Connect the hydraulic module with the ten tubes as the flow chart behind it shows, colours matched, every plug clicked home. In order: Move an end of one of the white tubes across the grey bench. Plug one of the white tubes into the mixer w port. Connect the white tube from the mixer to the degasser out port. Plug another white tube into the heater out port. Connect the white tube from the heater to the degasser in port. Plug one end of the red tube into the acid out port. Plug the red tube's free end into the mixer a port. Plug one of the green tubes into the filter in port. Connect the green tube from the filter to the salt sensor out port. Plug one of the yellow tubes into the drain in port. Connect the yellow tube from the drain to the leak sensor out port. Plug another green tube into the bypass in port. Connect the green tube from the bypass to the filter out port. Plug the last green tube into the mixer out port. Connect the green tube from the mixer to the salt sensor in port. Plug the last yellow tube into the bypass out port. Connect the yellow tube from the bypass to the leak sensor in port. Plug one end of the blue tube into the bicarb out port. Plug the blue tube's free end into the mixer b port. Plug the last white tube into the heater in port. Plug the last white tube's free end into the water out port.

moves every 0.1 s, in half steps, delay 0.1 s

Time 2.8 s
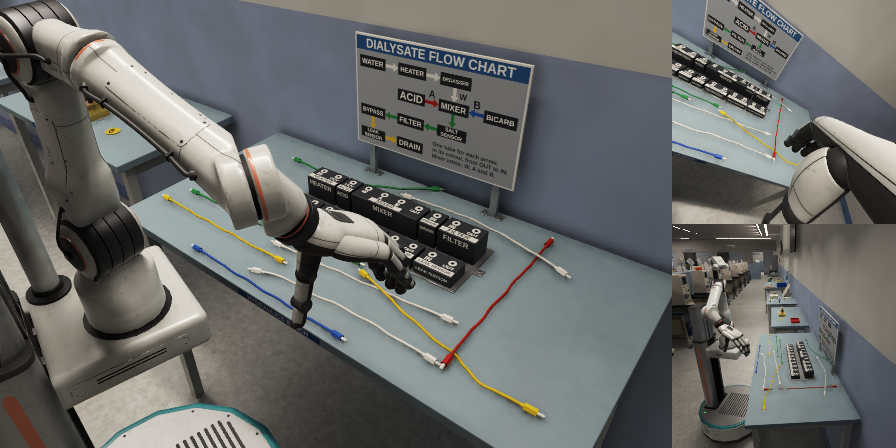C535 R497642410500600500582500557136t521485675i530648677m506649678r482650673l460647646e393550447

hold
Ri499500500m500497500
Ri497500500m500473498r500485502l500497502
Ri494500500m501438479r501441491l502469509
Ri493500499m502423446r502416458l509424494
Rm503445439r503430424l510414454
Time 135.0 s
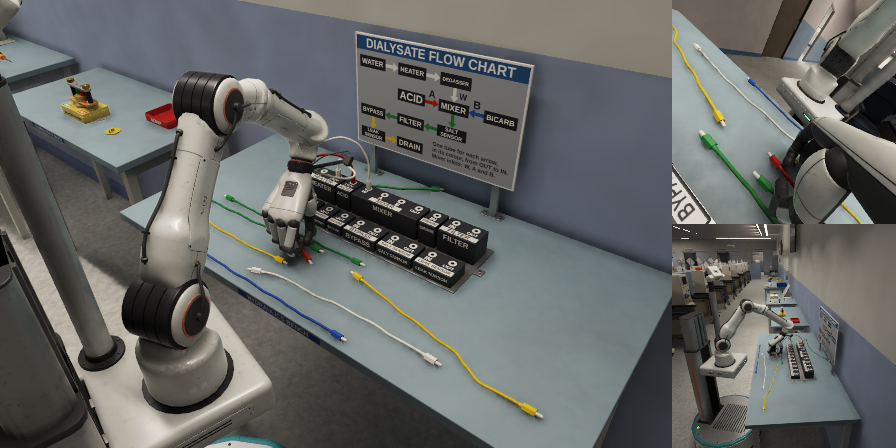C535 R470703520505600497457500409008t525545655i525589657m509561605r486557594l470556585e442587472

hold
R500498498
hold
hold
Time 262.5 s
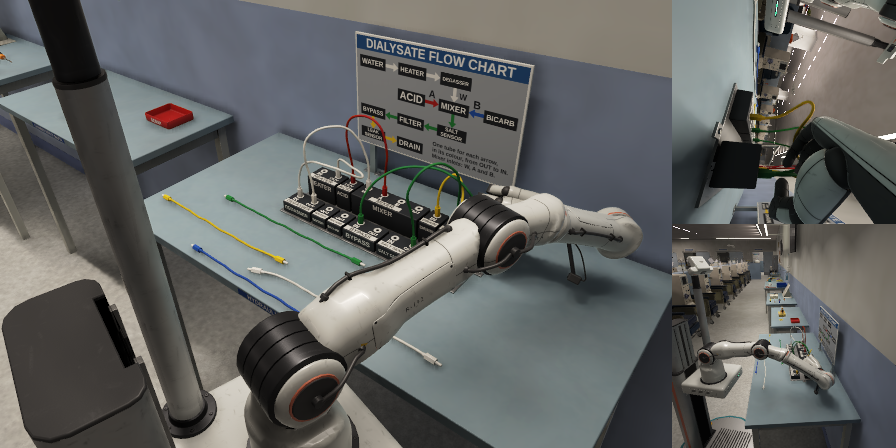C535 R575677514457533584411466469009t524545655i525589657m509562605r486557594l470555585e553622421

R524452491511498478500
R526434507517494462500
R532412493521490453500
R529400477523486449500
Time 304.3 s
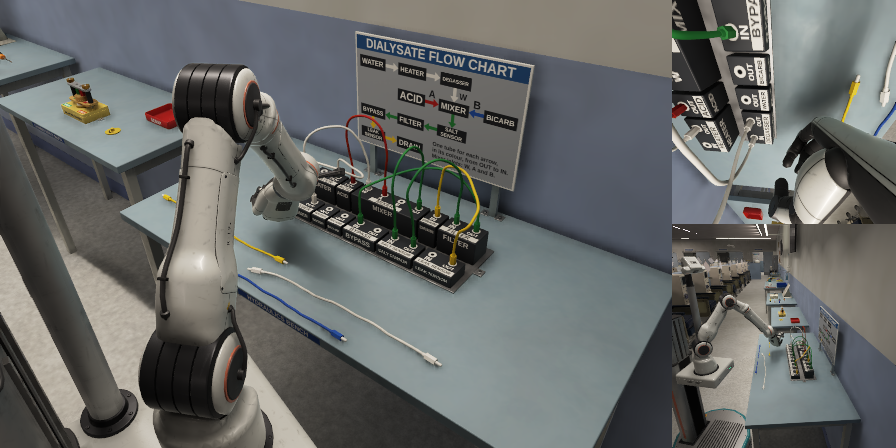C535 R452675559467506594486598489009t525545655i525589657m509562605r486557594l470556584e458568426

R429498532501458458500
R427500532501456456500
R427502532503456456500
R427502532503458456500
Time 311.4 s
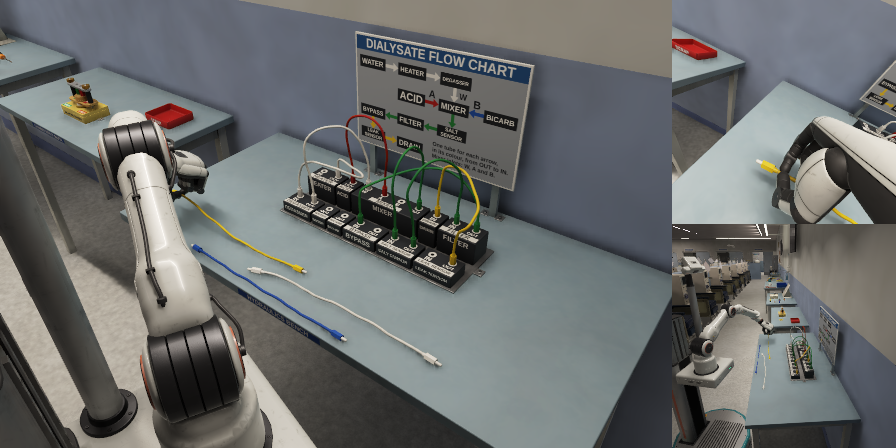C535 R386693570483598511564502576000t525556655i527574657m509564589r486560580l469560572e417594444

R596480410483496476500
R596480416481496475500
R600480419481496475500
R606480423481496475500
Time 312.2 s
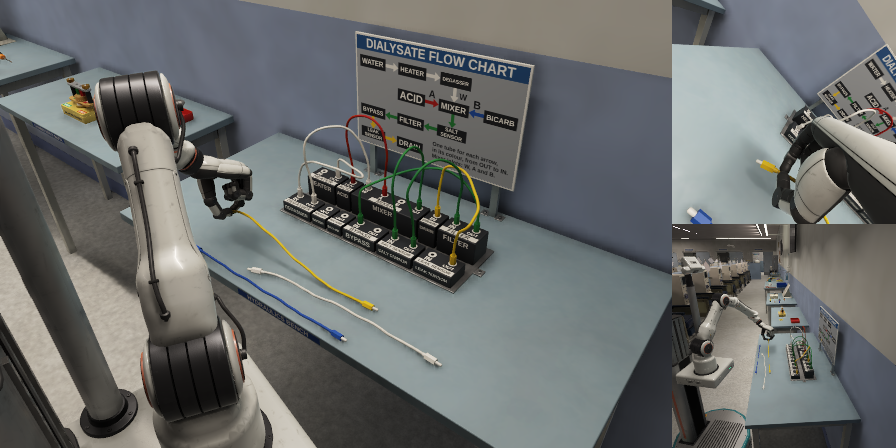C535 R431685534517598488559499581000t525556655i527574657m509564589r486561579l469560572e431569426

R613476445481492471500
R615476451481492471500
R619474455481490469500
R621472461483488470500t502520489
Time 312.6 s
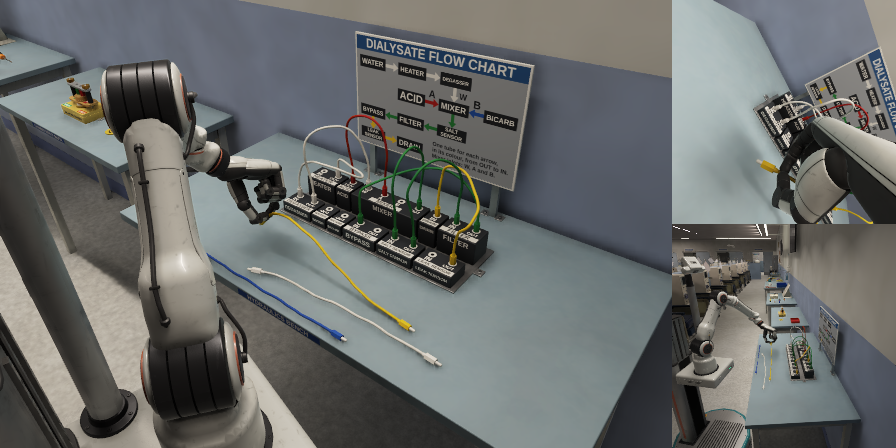C535 R456680522537590478554499584000t525556655i527574657m509564589r486561579l469560572e437564420

R621468469483486468500
R619464479483484466500
R620460491481482463500
R616454505481480463500
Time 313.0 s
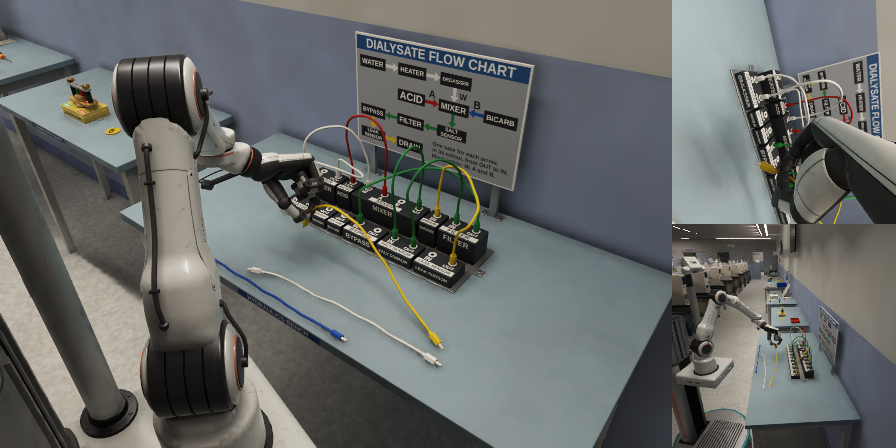C535 R483673515558577473544499590000t525556656i526574657m509564589r486561579l469560572e443561416

R609448521483478462500
R601440541485476462500
R589442554485476466500
R569476556489480472500
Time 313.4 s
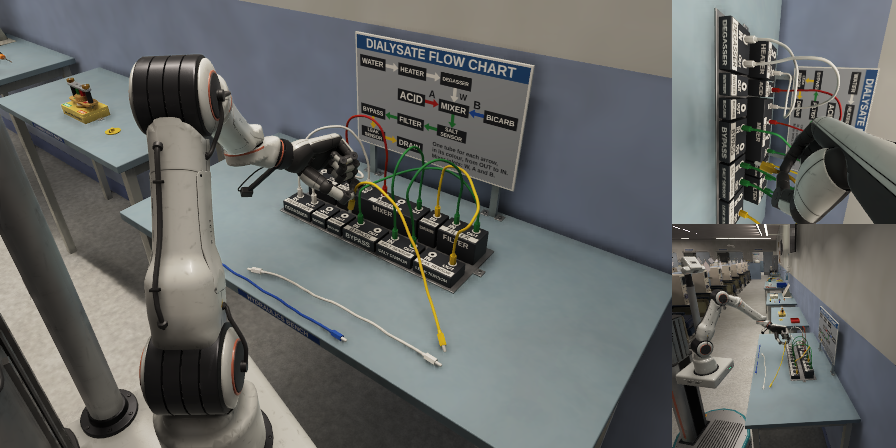C535 R508661519580555475529502596000t525556656i526574657m509564589r486561579l469560572e448562418

R549524545493484480500
R525568527496490488500
R510590508
R502584500
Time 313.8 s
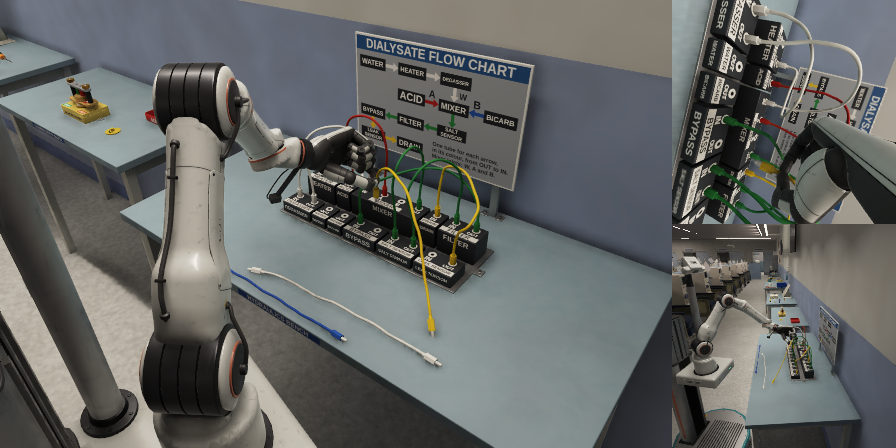C535 R519663529589541480520505598000t525556656i526574657m509564589r486561579l469560572e451568427

R500564498
R498538498
R498522496500498500500
hold
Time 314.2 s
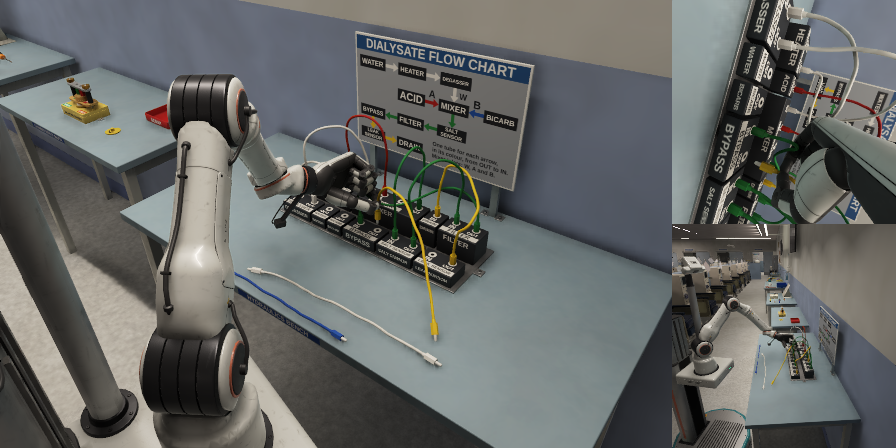C535 R520678530589540481519504598000t525556656i526574657m509564589r486561579l469560572e452574435

hold
R498500498
hold
hold
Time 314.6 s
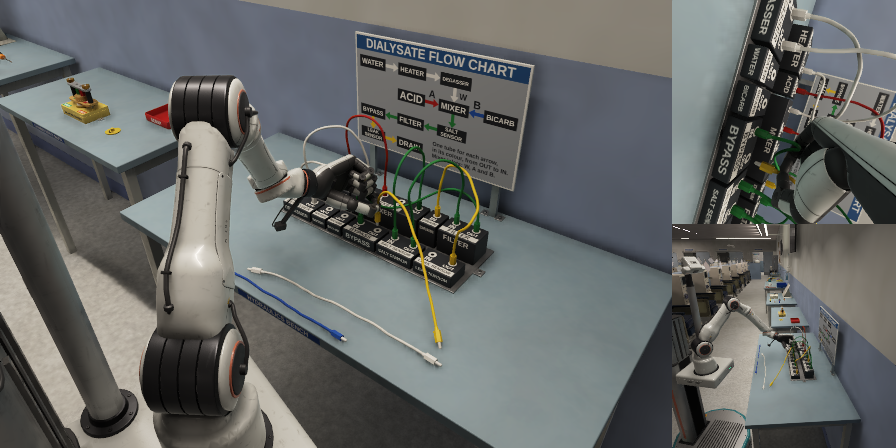C535 R520679530590540481519504598000t525556656i526574657m509564589r486561579l469560572e452575435

hold
hold
R500502498502500496500
R500508498504500494500
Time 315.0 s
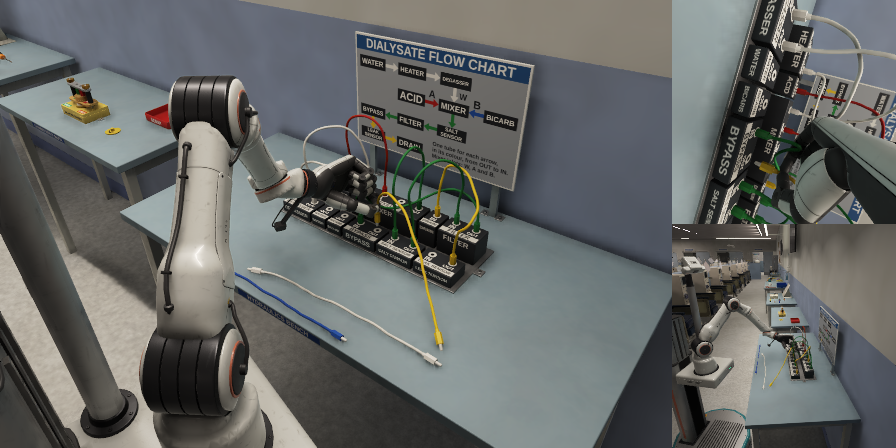C535 R520679530589540481519504598000t525556656i526574657m509564589r486561579l469560572e452575435

R500514498
R500514498
R500516496
R498514496
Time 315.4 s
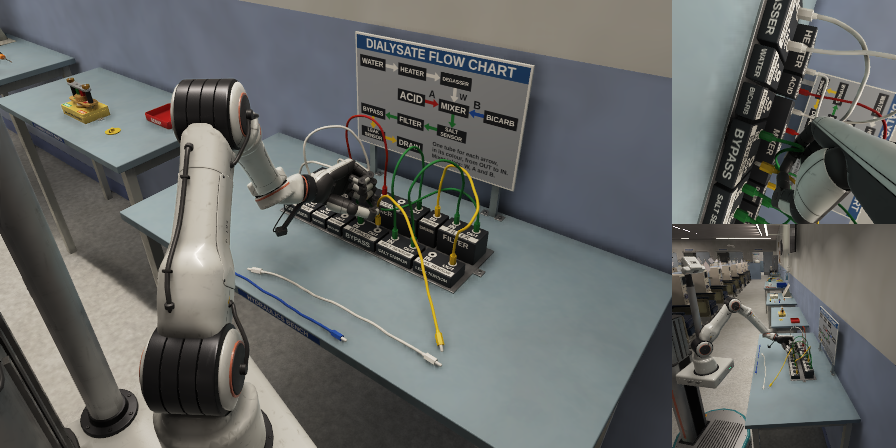C535 R520682530590539482519502598000t525556656i526574657m509564589r486561579l469560572e452577437

hold
R498502498
hold
hold
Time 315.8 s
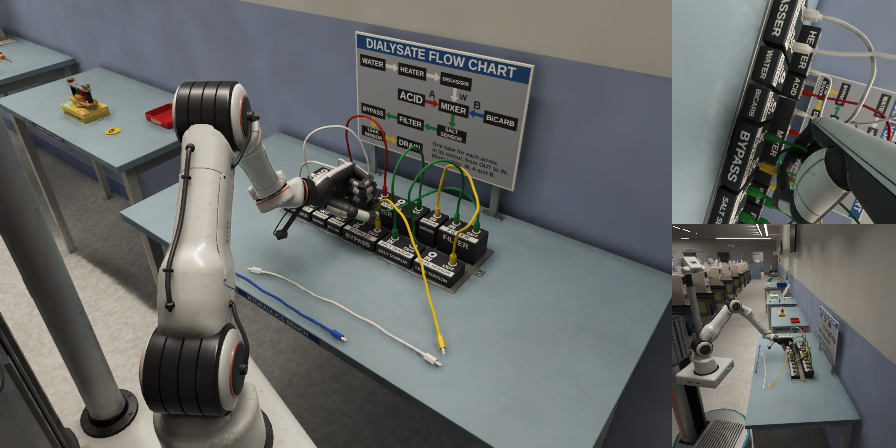C535 R520683530590539482519502598000t525556656i526574657m509564589r486561579l469560572e452578438

R500506496
R500512496
R500518496
R500520496
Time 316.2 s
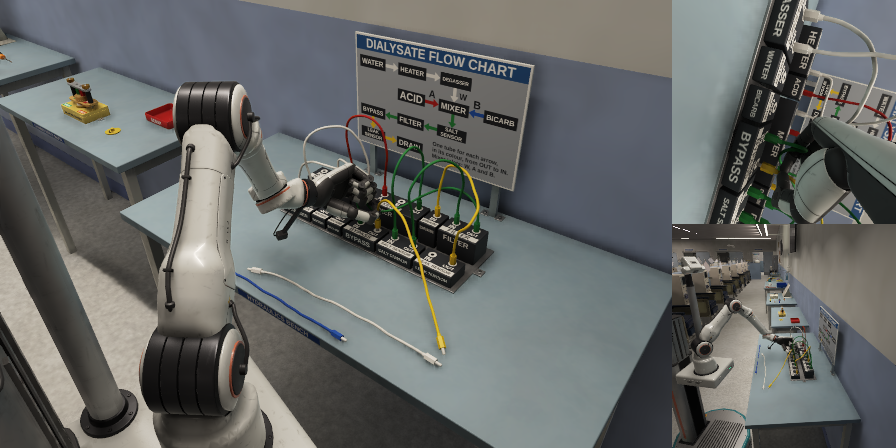C535 R520684530590539482519502598000t525556656i526574657m509564589r486561579l469560572e452578439

R500522496
R500524494
R500528494
R500532492
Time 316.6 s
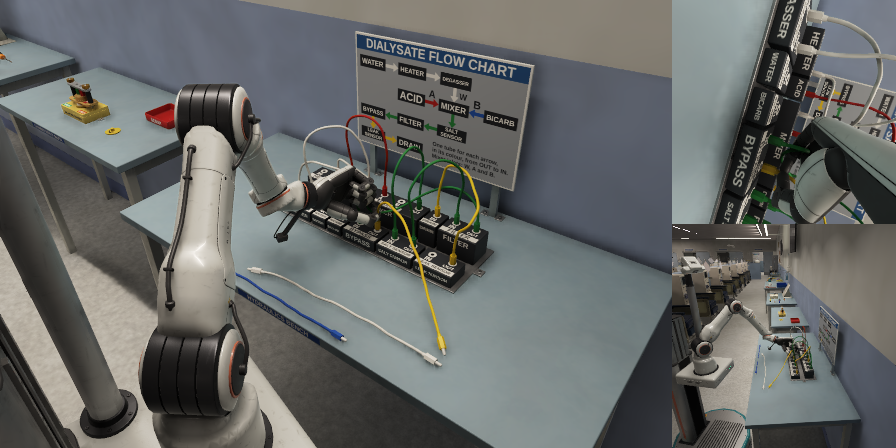C535 R520686530590539482519501598000t525556655i526574657m509564589r486561579l469560572e452580440

R500536492
R500534494
R500534494
hold
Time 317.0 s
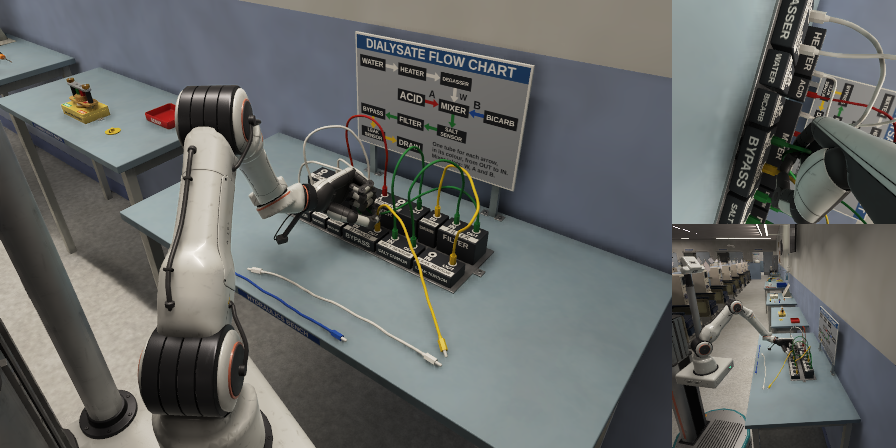C535 R520687530590540482519500598000t525556655i527574657m510565589r486561579l469560572e452580440

hold
R500510494
R500490494
R502488496
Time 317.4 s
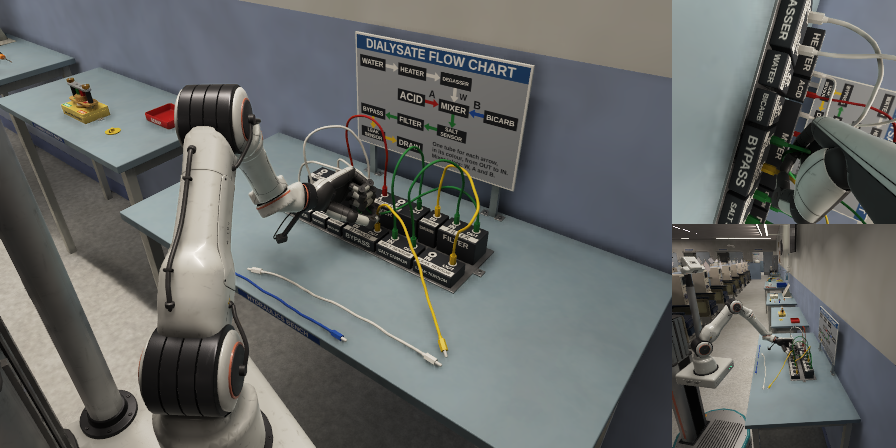C535 R519687530590540482519501598000t525556655i526574657m510565589r486561579l469560572e452580440

hold
hold
hold
hold
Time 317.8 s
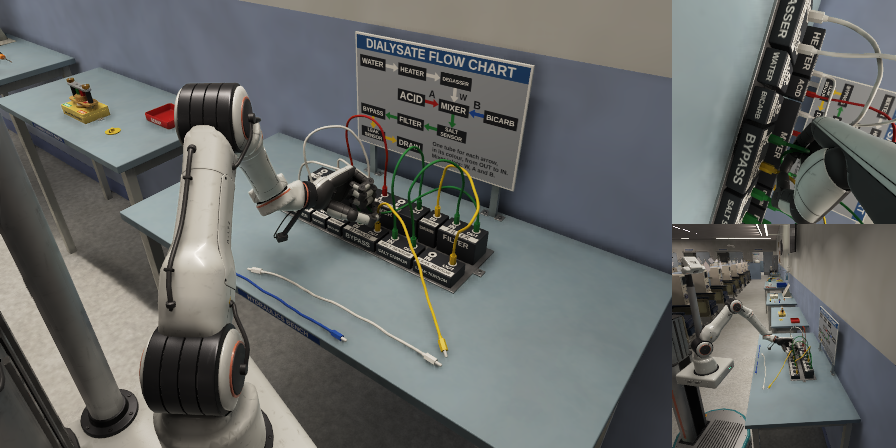C535 R520686530590539482519502598000t525556656i526574657m510564589r486561579l469560572e452579439

hold
Rt501517490i503485490m500499502r500500501l501499501
Rt500506495i501496495m500497505r500497504l502497504
Rt499494498i499509499m499499509r500497509l501498507
Rt499490499i498514500m499498512r500498507l501498507
Rt498489500i498514501m500497510
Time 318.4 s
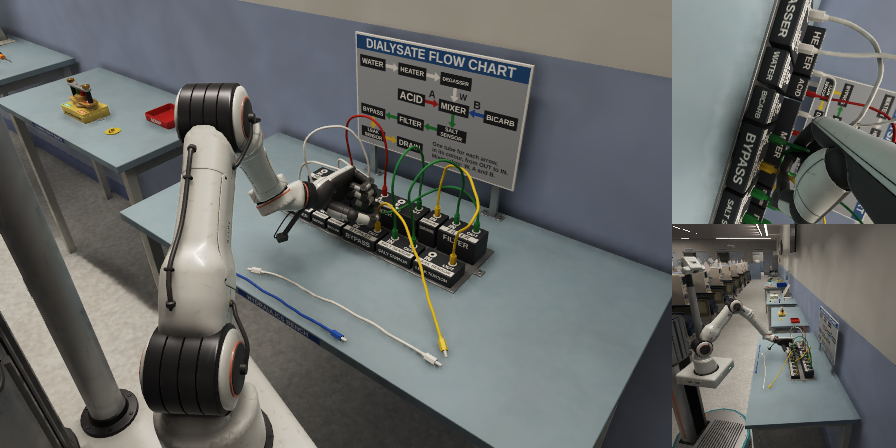C535 R520686530590539482519502598000t526554654i526577656m509562594r486558584l470557576e452579439

Rt499493501i498510501m500498509r500500503l500499502
Rt500498500i500502500m500501507r500500503l500500502
Ri500499500m499503505r500500503l500500502
Rt500501500i500497500m499503503r500500503l500500502
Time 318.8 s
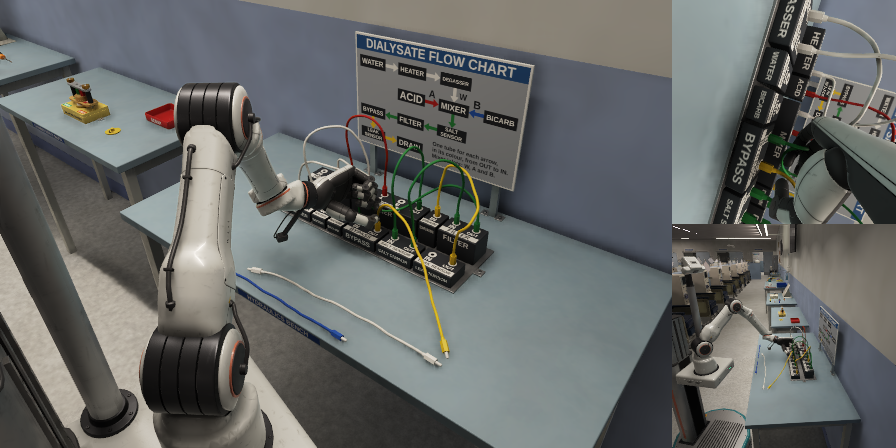C535 R520685530590539482519502598010t524544655i524591657m509560607r486558590l469556581e452579439

Rr500500503l500500502
Ri500498499m500501500
Ri500498499l501499502
Rm500500499
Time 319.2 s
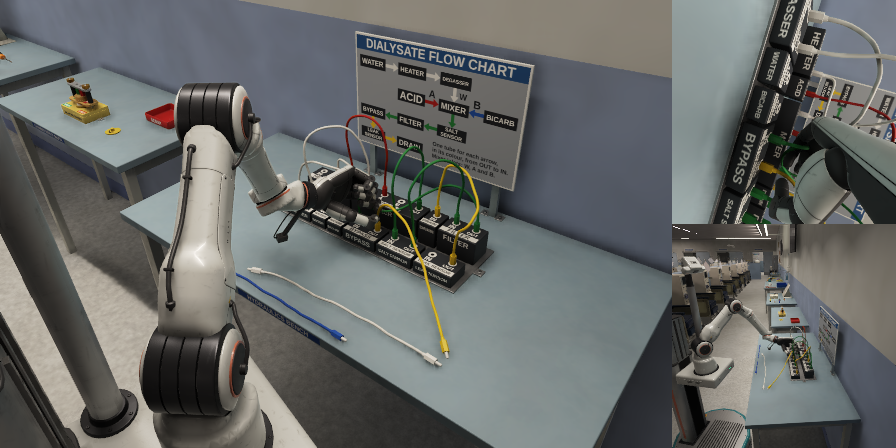C535 R520686530590539482519502598009t524545655i525588656m509563609r486558594l470556584e452579439

Rm500500498
Rm500500498
R498498496m500500498
Rm500499498
R498498498m500499498
hold
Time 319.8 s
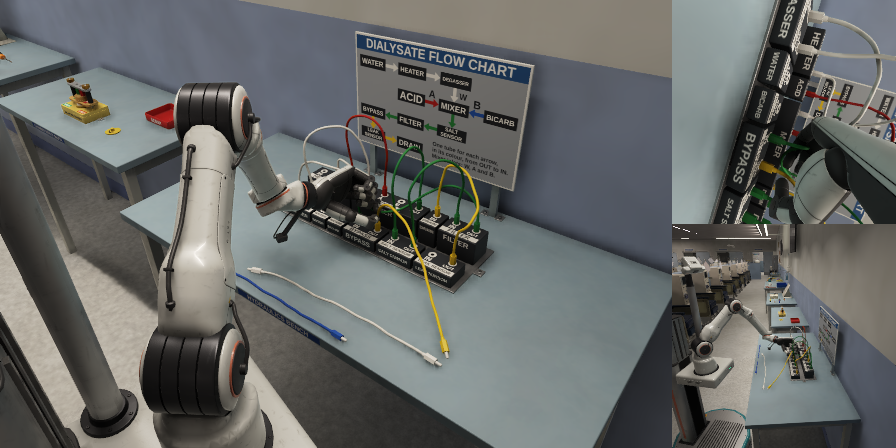C535 R520685530590539482519502598008t524545655i525587656m509562606r486558594l470555585e452579439

hold
R486496500
R470490501i500501500
R452480503
R444470501
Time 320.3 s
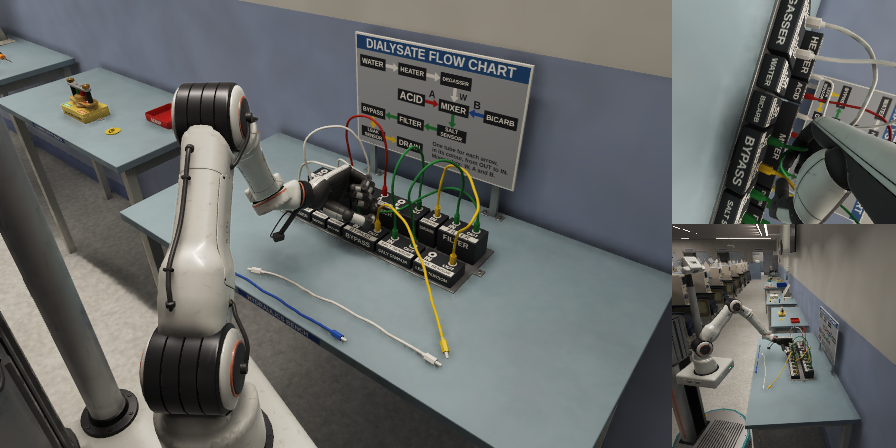C535 R517685530590539482519502598008t524545655i525588656m509562605r486558594l470555585e451579439

R460466489
R483468474504504498500
R502482436514518496500m500500501
R504492404526530493500i500498500
